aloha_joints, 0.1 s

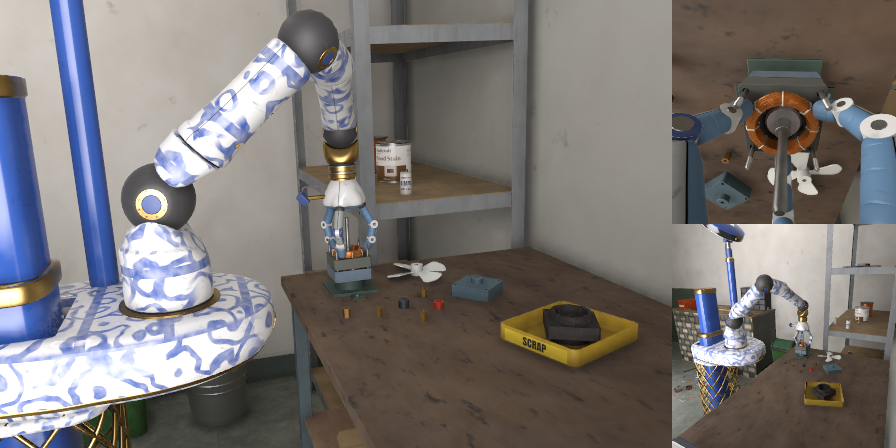R joints 9 44 61 108 -48 58 12, 423 250 95, 1 -2 -100, 49 87 -2, 63, tips 0 -40 146, 33 19 146, -36 20 147. Torso joints 513. Base. Camera 117 -959 420, 22 95 -21, 97 -24 -5
[0.164, 0.776, 1.063, 1.881, -0.834, 1.016, 0.216, 0.45, 0.000, -0.040, 0.146, 0.033, 0.019, 0.146, -0.036, 0.020, 0.147, 0.513, 0.000, 0.000, 0.000]

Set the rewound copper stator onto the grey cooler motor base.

[0.161, 0.776, 1.060, 1.884, -0.837, 1.011, 0.220, 0.34, 0.000, -0.017, 0.140, 0.008, 0.004, 0.135, -0.009, 0.000, 0.135, 0.514, 0.000, 0.000, 0.000]
